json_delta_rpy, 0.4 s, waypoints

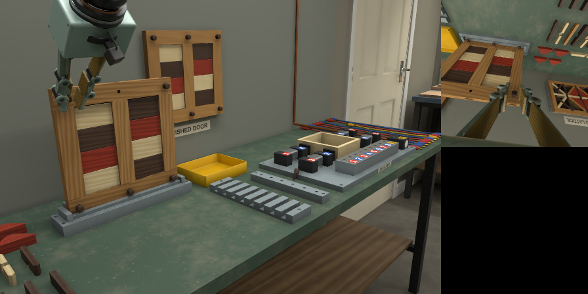R 879 500 303, 71 -1 -70, 1 100 0, 25. Base. Camera 87 803 412, 71 -65 -28, -68 -73 -3

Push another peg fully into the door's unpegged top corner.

{"arm": {"position": {"x": -16.5, "y": 0.8, "z": 0.6}, "rotation": {"roll": -0.2, "pitch": 0.7, "yaw": -0.3}}, "base": {"forward": 0.1, "left": 0.2, "turn_left": 0.0}}
